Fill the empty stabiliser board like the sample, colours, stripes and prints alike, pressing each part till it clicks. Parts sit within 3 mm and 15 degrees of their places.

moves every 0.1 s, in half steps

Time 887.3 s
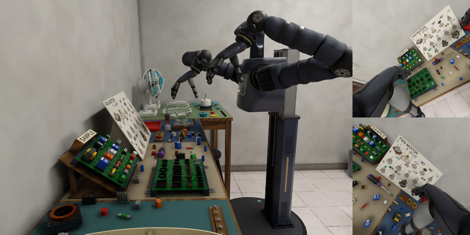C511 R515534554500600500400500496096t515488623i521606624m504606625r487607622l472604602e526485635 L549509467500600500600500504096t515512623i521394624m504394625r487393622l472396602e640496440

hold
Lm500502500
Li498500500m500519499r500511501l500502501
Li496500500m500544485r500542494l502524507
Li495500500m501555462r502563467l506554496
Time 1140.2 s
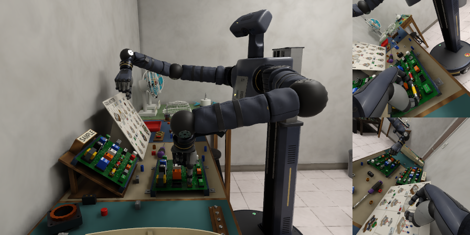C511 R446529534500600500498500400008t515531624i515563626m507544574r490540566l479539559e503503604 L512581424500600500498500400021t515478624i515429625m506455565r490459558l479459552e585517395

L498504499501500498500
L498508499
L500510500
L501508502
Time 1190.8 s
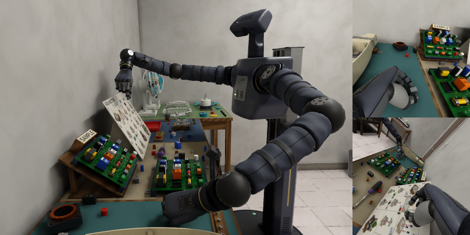C511 R446529534500600500498500400008t515531624i515563626m507544574r490540566l479539559e503503604 L501591396489571570599500516010t515471624i515435626m506457573r490459564l478461559e597529395

L501488502486500498500
L501484504473500494500m500500501r500500502l501500500
L499480504466500495500
L499480504466500496500t500501500
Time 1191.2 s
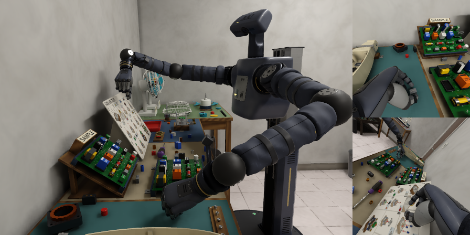C511 R446529534500600500498500400008t515531624i515563626m507544574r490540566l479539559e503503604 L501588396491584554599500516010t515471624i515435626m506457574r491459566l479461559e600523394

L501482504466500495500
L501482504468500495500
L499482504468500495500
L501482504466500495500
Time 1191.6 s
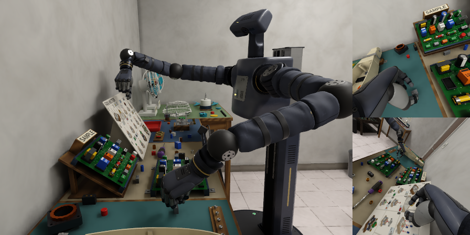C511 R446529534500600500498500400008t515531624i515563626m507544574r490540566l479539559e503503604 L501585396495595531599500516011t515472624i515435626m506457574r491459566l479461559e603518394

L501486502466500496500
L502494501466500495500
L502504499466500495500
L500510500468500495500
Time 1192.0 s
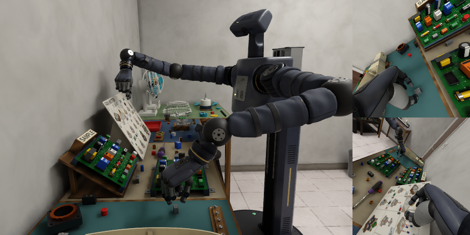C511 R446529534500600500498500400008t515531624i515563626m507544574r490540566l479539559e503503604 L502584395498600509599500516011t515472624i515435626m506457574r491459566l479461559e604517393

L499508502480500496500
hold
L500500500
hold
L500502500
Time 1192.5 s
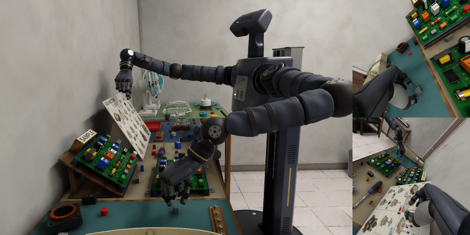C511 R446529534500600500498500400008t515531624i515563626m507544574r490540566l479539559e503503604 L502585395500600500599500516011t515472624i515435626m506457574r491459566l479461559e603517393

L498514506500502500500
L499526512498502499500t500496500i501506499
L500522508i501507499
L499512502t500496500
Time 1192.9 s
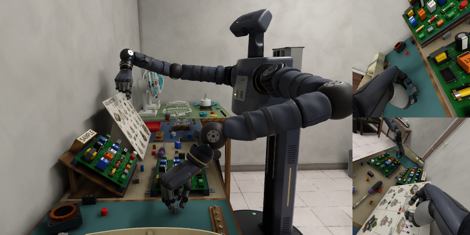C511 R446529534500600500498500400008t515531624i515563626m507544574r490540566l479539559e503503604 L501589397500600500599500515006t515469624i516440625m506457574r491459566l479461559e602519394

Lt500496500i500504500
Li500503500
Lt500499500i500501500
Lt500495498i501505498m500500499r500500499l500500499
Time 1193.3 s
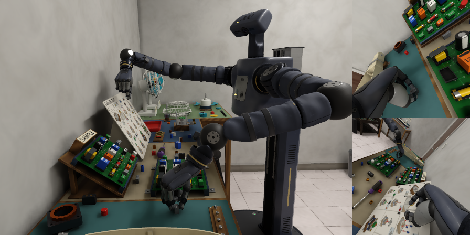C511 R446529534500600500498500400008t515531624i515563626m507544574r490540566l479539559e503503604 L501590397500600500599500515003t515467625i516442626m506457574r491459566l479461559e602519394

L500498500t501491497i502509497m500500497r499500497l500500497
L501482502500502500500i501508497
L504462507500504500500m500500497r500500497
L516446525500506500500t500493498m500500497r500500497l501499498
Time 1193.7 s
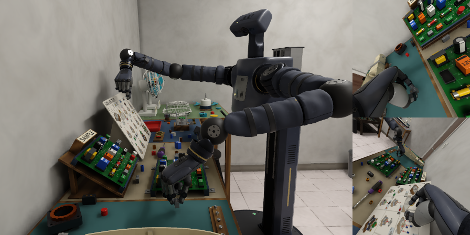C511 R446529534500600500498500400008t515531624i515563626m507544574r490540566l479539559e503503604 L502584398500600499599500513002t515466624i516443625m506457571r490459562l479460556e603518394

L528442548500510500500i501507498m500500497l501499498
L538454569500510500500i501506498m500500497r500500497l500499498
L549474585500510500500m500500497l500500498
L555488593502512501500m500500497r500499497l500500498
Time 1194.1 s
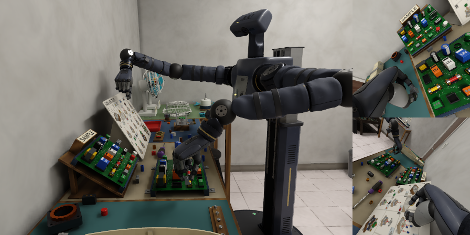C511 R446529534500600500498500400008t515531624i515563626m507544574r490540566l479539559e503503604 L511576414499600499600501505002t515466624i516443625m506456567r490459559l479459554e610511394

L555498593502512499500t501494498m500500497l500499498
L547504582501510498500m500499498
L536510564501508498500m500499498r500499499
L521520537
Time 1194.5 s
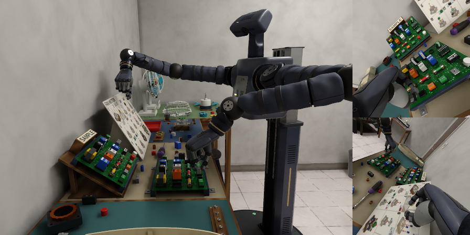C511 R446529534500600500498500400008t515531624i515563626m507544574r490540566l479539559e503503604 L521577431500600499600500498003t515467624i516443625m506455564r490458557l478458552e614508394

L508526515
L501518502
L500506500
hold
hold
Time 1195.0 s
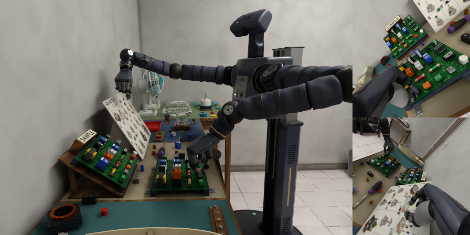C511 R446529534500600500498500400008t515531624i515563626m507544574r490540566l479539559e503503604 L521580431500600500600500498003t515467624i516443625m506455564r490458557l478458552e613509394

L500504500500490500500t501490498i501509497m500500501r500500501
L500510500501480502500t502480493i503519492l500501501
L499510502499486502500t504468486i506530484
L501508502t505467484i507532482m500500499r499499499l501500500
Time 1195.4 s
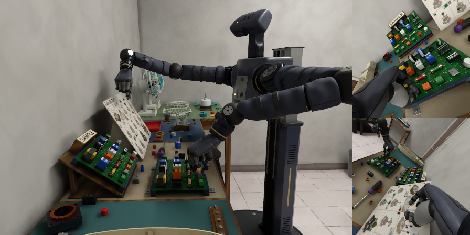C511 R446529534500600500498500400008t515531624i515563626m507544574r490540566l479539559e503503604 L521582432499600500600501508001t515465624i516443625m506455565r490458558l478459553e612510394

L502512501i507532482l500499499
L500518500500504500500t505467484r500499498
L500520500500512500500m500500499
L501522498501516498500l500500499
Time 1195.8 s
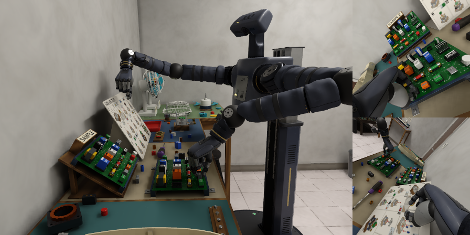C511 R446529534500600500498500400008t515531624i515563626m507544574r490540566l479539559e503503604 L521584432499600499600501504000t515465624i516444625m506455564r490457556l478458552e612510394

L501526496501518498500
L501528498501516498500
L501530498501510498500
hold
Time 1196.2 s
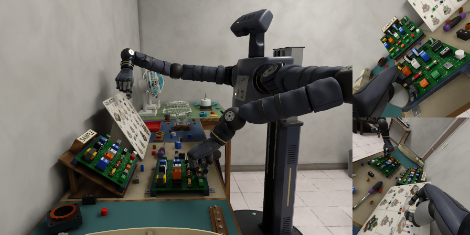C511 R447529534500600500498500400008t515531624i515563626m507544574r490540566l479539559e503503604 L521585432498600499600502493000t516465624i516444624m506455563r490457556l478458551e613510394

hold
L500512500501494496500
L500498500501488496500t503474489i505524488
L499498502501488498500t501491497i502509497
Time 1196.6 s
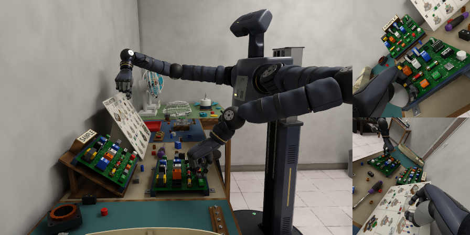C511 R446530534500600500498500400008t515531624i515563626m507544574r490540566l479539559e503503604 L521584431500600500600500497001t516465624i516444625m506455563r490457556l478458551e613510394

L499498502500492500500t500501500i500499500
L500494500t501502500i500498500
L500490500t500502500i499497500
L500484500t500502500
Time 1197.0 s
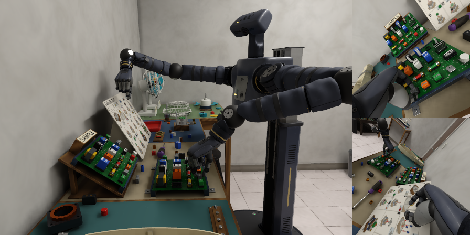C511 R446529534500600500498500400008t515531624i515563626m507544574r490540566l479539559e503503604 L521583432500600500600500501005t516469624i516441625m506455563r490457556l478458551e613510394

L498478499
L487472494i500498500m500500502r500501502l500501501
L471468485t500504500i500494500m500500504r500500504l501503503
L446472472t500505500i500493500m500501504r500501504l500501504
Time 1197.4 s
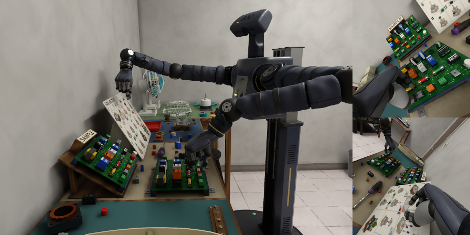C511 R446529534500600500498500400008t515531624i515563626m507544574r490540566l479539559e503503604 L518577430499600499600501501008t515470624i516438625m506455565r490458558l478460552e612510394

L426478460m500501507r500502506l501501503
L415484455m500500504r500502505l500499504
L409490453i499499500m500499504r500501504l501501504e435538500
L409494453500502500500m500500502l501501504e430534505
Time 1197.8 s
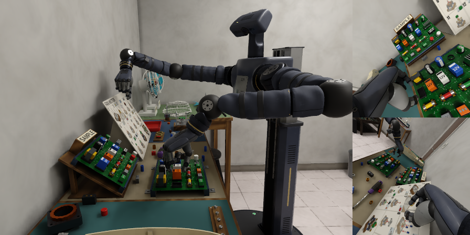C511 R446529534500600500498500400008t515531624i515563626m507544574r490540566l479539559e503503604 L503574422500600500600500501015t515474624i516433625m506456571r490460564l478460556e600518394

L409496453m500500502r500500502e429532509
L409500453m500500502e423528513
L410502451499500502500m500500502e424526518
L410504451
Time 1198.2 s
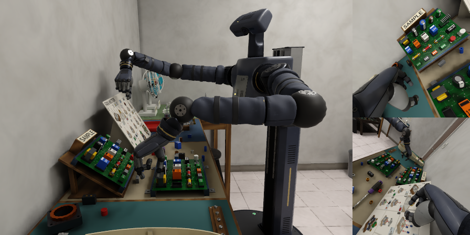C511 R446529534500600500498500400008t515531624i515563626m507544574r490540566l479539559e503503604 L480573409500600501600500499015t515474624i515433625m507456573r490460566l479461560e583525396

L410508451
L409516453498502501500
L413524454
L426534460
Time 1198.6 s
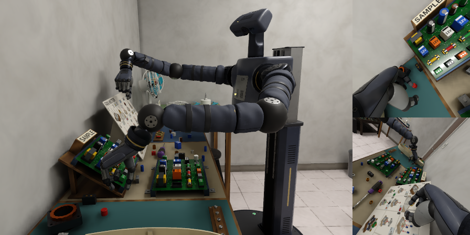C511 R446529534500600500498500400008t515531624i515563626m507544574r490540566l479539559e503503604 L460576399500600501600500498015t515474624i515433625m507456574r490460566l479461560e563530405

L443540467
L466542480
L484536489
L495520495
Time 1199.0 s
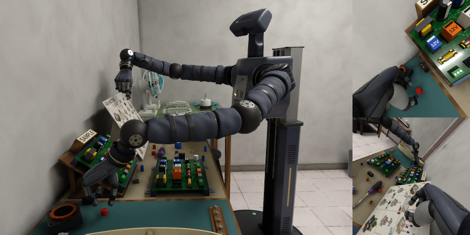C511 R446529534500600500498500400008t515531624i515563626m507544574r490540566l479539559e503503604 L451585394500600500600500498015t515474624i515433625m507456574r490460566l479461560e551532413

L501506498
hold
hold
L500516506
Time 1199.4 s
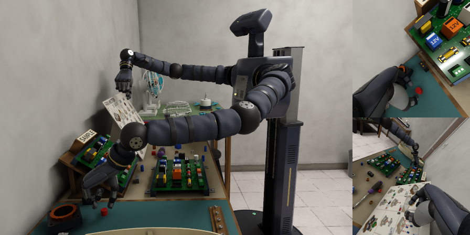C511 R446529534500600500498500400008t515531624i515563626m507544574r490540566l479539559e503503604 L451586394499600500600501498015t515474624i515433625m507456574r490460566l479461560e551533413

L501530513t500497500i500502500
L501526511t500496500i500503500
L501514504
Lt499497500i500503500
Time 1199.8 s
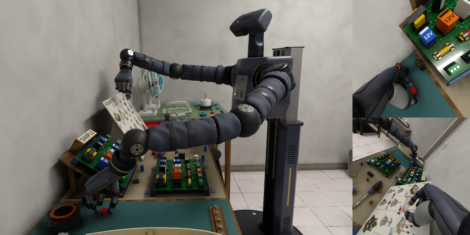C511 R446529534500600500498500400008t515531624i515563626m507544574r490540566l479539559e503503604 L451591396499600500600500498011t515471624i515435625m507456574r490460566l479461560e552535414

Lt499497500i500503500
Li500503500
Lt500497500i500503500
L500496500501502498500t500497500i500504500
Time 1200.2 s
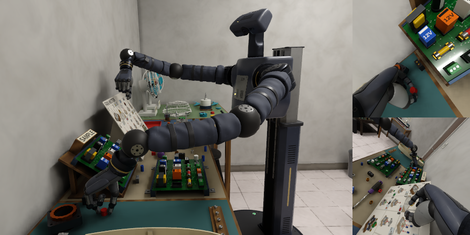C511 R446529534500600500498500400008t515531624i515563626m507544574r490540566l479539559e503503604 L451591396499600500600501498007t515469624i515438625m507456574r490460566l479461560e552535414

L502480501501504498500t501500500i500501500
L507462506500508500500t501496499i501504499m500500499r500500499l500499499
L522446519500514500500t501492497i501508497m500500497r500500497l500500497
L536436533500518500500i501507498l501500497e544478461
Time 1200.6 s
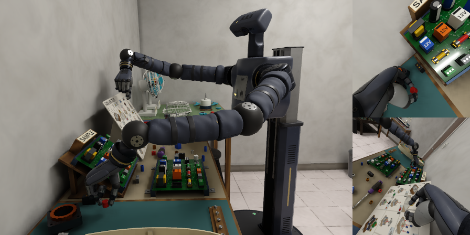C511 R446530534500600500498500400008t515531624i515563626m507544574r490540566l479539559e503503604 L453584398500600500600500492005t515468624i516439625m507456573r490460565l479461558e554533411

L553442546500520500500t500492498i501507498m500500497r500500497l501500497e561478455
L566454560502522501500m500500497r500500497l501499497
L576472569502522499500t501493499m500500497
L578482570501522498500i501506498m500500497r500500497l500500498
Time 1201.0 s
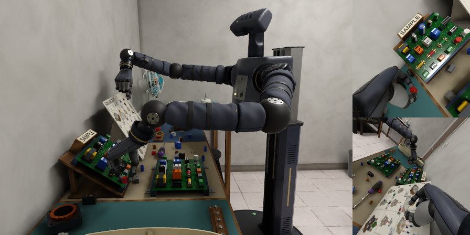C511 R446529534500600500498500400008t515531624i515563626m507544574r490540566l479539559e503503604 L467573411500600499597500476005t515467624i516439625m507456569r490460561l479460555e569529402

L577488572500522500500t501494498m500500497r500500497l500500498
L579494573502522499500m500500497
L579500573502522499500m500500497r499499498l500499499
L579502573502524499500
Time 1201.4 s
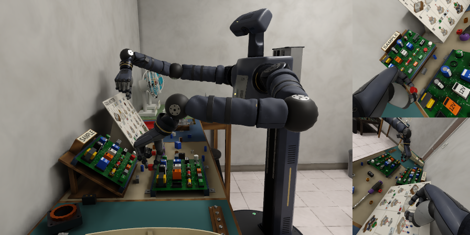C511 R446529534500600500498500400008t515531624i515563626m507544574r490540566l479539559e503503604 L484572426499600499592500460005t515467624i516439625m507456565r490460558l479460553e583527397

L579502573502524499500
L579500574501522498500
L579502574501522498500t501494499r500498499l500499500
L577506572502522499500
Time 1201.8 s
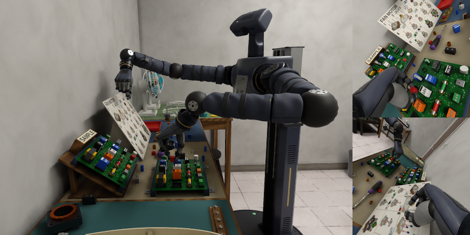C511 R446529534500600500498500400008t515531624i515563626m507544574r490540566l479539559e503503604 L501572443500600499583500445005t515467624i516439625m507456564r490459558l478459552e592523395

L578510570502522501500
L574514567500522500500
L563518557501518498500
L548522545501514498500
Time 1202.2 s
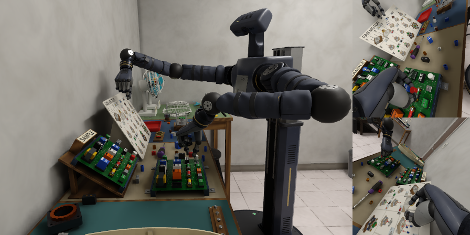C511 R446529534500600500498500400008t515531624i515563626m507544574r490540566l479539559e503503604 L516574456499600499575500433005t515467624i516439625m507456564r490457557l478458552e598521394

L529524529502512499500
L515522515502508499500
L507514506500504500500
hold
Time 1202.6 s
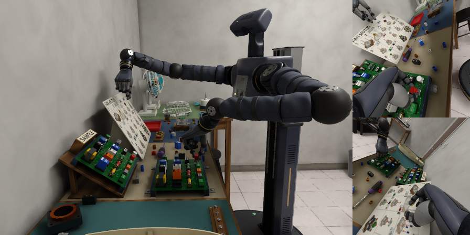C511 R446529534500600500498500400008t515531624i515563626m507544574r490540566l479539559e503503604 L522579462500600500569500428005t515467624i516439625m507456564r490457557l478458552e599522394

hold
hold
L498506499
L498512501
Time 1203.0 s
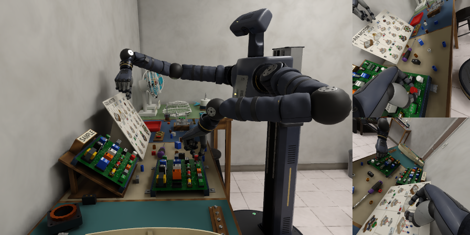C511 R446529534500600500498500400008t515531624i515563626m507544574r490540566l479539559e503503604 L521580462500600500569500428005t515467624i516439625m507456564r490457557l478458552e599522394

L499512502
L500510500
L500508500
hold
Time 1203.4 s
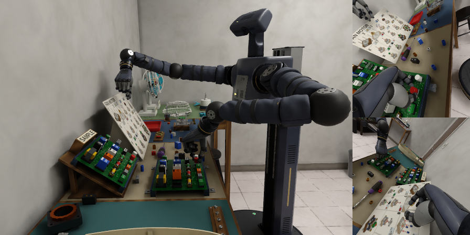C511 R446529534500600500498500400008t515531624i515563626m507544574r490540566l479539559e503503604 L521582462500600500569500428005t515468624i516439625m507456564r490457557l478458552e598523394

L500502500
hold
hold
hold
Lt500497499i500503499
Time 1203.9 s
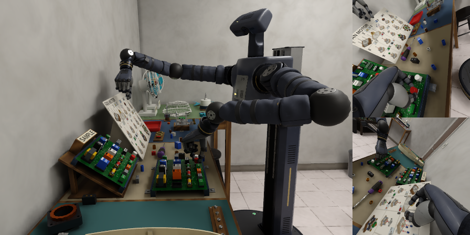C511 R446529534500600500498500400008t515531624i515563626m507544574r490540566l479539559e503503604 L521582462500600500569500428005t515468624i516439625m507456564r490457557l478458552e598523394

Lt499500500i500501500
Lt500502500i500498500
Lt500503500i500497500
hold
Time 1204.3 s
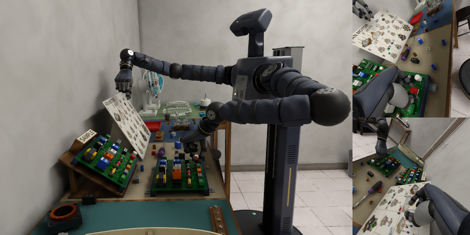C511 R446529534500600500498500400008t515531624i515563626m507544574r490540566l479539559e503503604 L521582462500600500569500428008t515470624i516438625m507456564r490457557l478458552e598523394

Lt500502500m500500501r500500501l500500501
L499492502i499499500m500501505r500500503
L499478502t500501500i499498500m500500504r500502506l501503503
L499474502m500500503r500501504l501502504
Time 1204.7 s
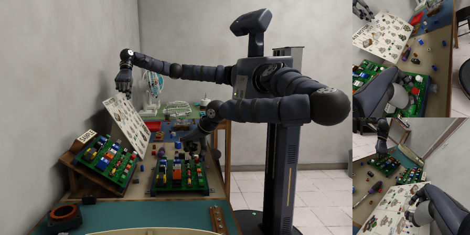C511 R446529534500600500498500400008t515531624i515563626m507544574r490540566l479539559e503503604 L521580462500600500569500428011t515472624i515435625m507457568r490458560l478459554e598523394

L500482500501500498500t500501500m499500502r500500503l500501502
L498492499t500495500i500503500m499500506r500501504l500500504
hold
L500502500i500504500
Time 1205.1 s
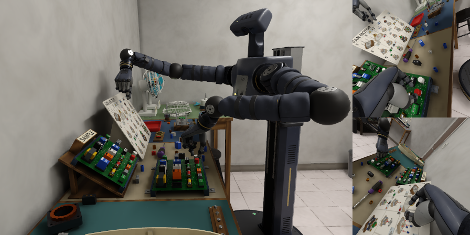C511 R446529534500600500498500400008t515531624i515563626m507544574r490540566l479539559e503503604 L521578462500600500569500428007t515469624i515436625m506457573r490460565l478461558e598522394

Lt500496500i500504500
L502504501t500496500i500504500
Li500504500
L500504500t500496500i500504500
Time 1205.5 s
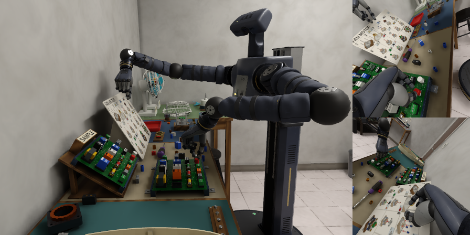C511 R446529534500600500498500400008t515531624i515563626m507544574r490540566l479539559e503503604 L521578462500600500569500428001t515464624i516440625m506456574r490460566l479461559e598522394

L500508500t500496500i500504500
L500520500t500496500i500504500
L501534498t500496500i501504500e498502499
L503538497t500495500i500504500
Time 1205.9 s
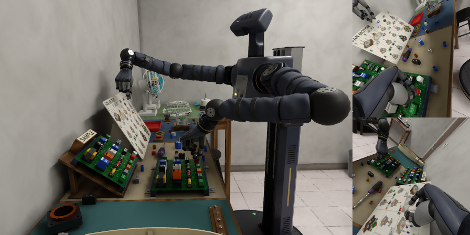C511 R446529534500600500498500400008t515531624i515563626m507544574r490540566l479539559e503503604 L521580462499600500569501428000t515461624i516444626m506456574r490460566l479461559e598522394

Lt501497499i501503499
L501538496t501494498i501507497m500500497r500500497l500500498
Ll501500497
L501536496m500500497r500500497
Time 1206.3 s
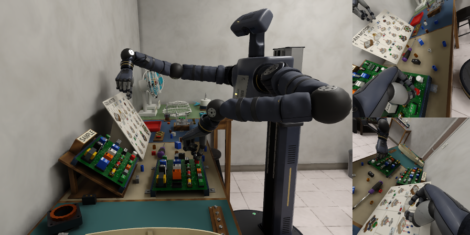C511 R447529534500600500498500400008t515531624i515563626m507544574r490540566l479539559e503503604 L521580462499600500569501428000t514460624i516445625m506456572r490460564l479461557e598522394

L499522498t501495498i501506498r500500499
L498500499t501500499i500501499m500500501r500500501l500500501
L497484510501502498500t501505500i500496500m500500502r500500502l500500502
L494476527502504501500t500507501i499493501r500500502
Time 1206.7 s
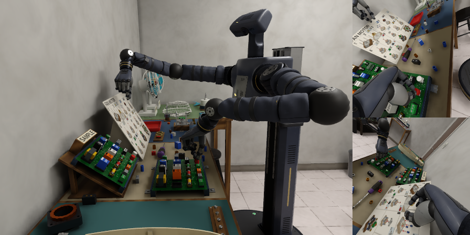C511 R445530534500600500498500400008t515531624i515563626m507544574r490540566l479539559e503503604 L521579463501600500569499427000t515461623i516445624m506456572r490460564l479461557e597522394

L493480552500510500500t500511501i499490501m500500502r500500502l500500502
L489490576500514500500t500510500i499490500
L485498589500516500500t500507500
L483500595500518500500
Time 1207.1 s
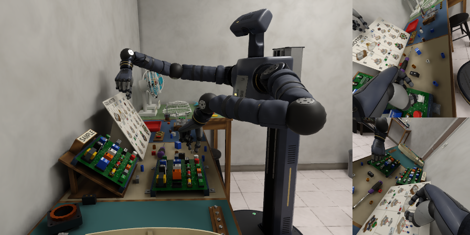C511 R446529534500600500498500400008t515531624i515563626m507544574r490540566l479539559e503503604 L518576478501600500561500421013t515473624i515434625m506456574r490460566l479461559e583531398

L484500599499518502500e404542543
L484500599499518502500
L485500598500518500500
L485500598500516500500
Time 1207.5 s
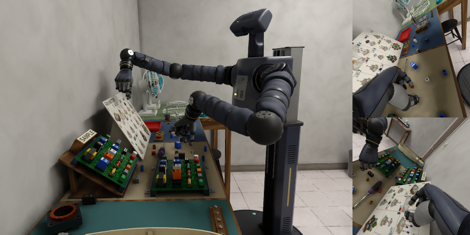C511 R446529534500600500498500400008t515531624i515563626m507544574r490540566l479539559e503503604 L515577500501600500550499413015t515474624i515432625m506456574r490460566l479461559e562540409

L485500598502516501500
L486500600502518501500
L487500598500518500500
L485502598500518500500
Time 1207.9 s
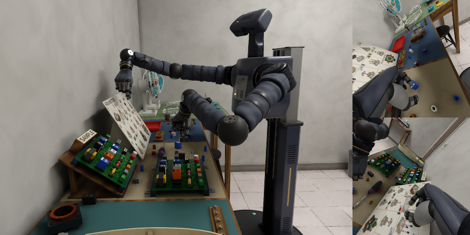C511 R446529534500600500498500400008t515531624i515563626m507544574r490540566l479539559e503503604 L511577522501600500538499407015t515474624i515432625m506456574r490460566l479461559e544545426

L485506598499518502500
L485508598501518502500
L487512590502516501500
L488518578502514501500e470502568
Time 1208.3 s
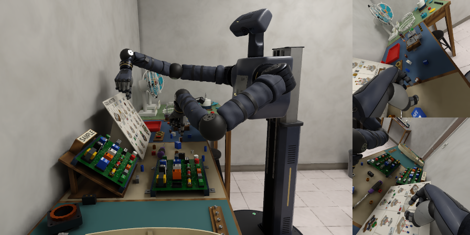C511 R446529534500600500498500400008t515531624i515563626m507544574r490540566l479539559e503503604 L507579543501600500525499403015t515474624i515432625m506456574r490460566l479461559e533547445

L492522558502512501500
L494524536502508501500
L497520518500504500500
L498510506
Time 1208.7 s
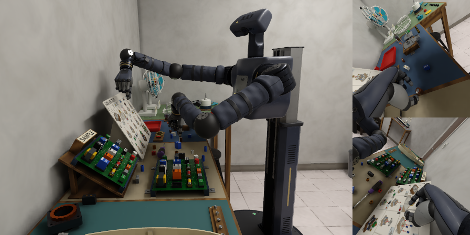C511 R446529534500600500498500400008t515531624i515563626m507544574r490540566l479539559e503503604 L506583552501600500518499402015t515474624i515432625m506456574r490460566l479461559e530548454

hold
hold
hold
L509504498501502502500
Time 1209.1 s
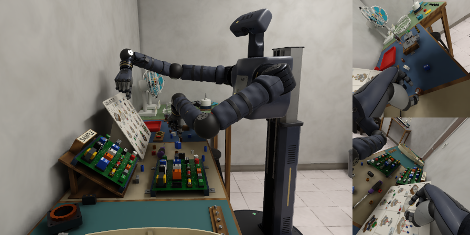C511 R446529534500600500498500400008t515531624i515563626m507544574r490540566l479539559e503503604 L506584553500600500518500402015t515474624i515432625m506456574r490460566l479461559e530548454

L515510498
L511516497
L503520497t500496500i500503500
L500518500t500495500i500504500
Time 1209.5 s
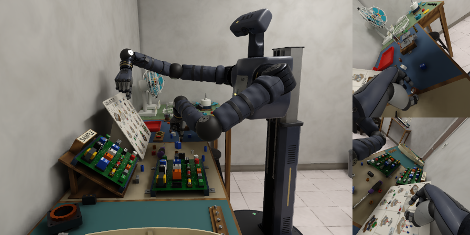C511 R446529534500600500498500400008t515531624i515563626m507544574r490540566l479539559e503503604 L508588552500600500517500401012t515472624i515434625m506456574r490460566l479461559e532550453

L500512500t500495500
Lt500496500i500504500
Lt500496500i500504500
Lt500496500i500504500
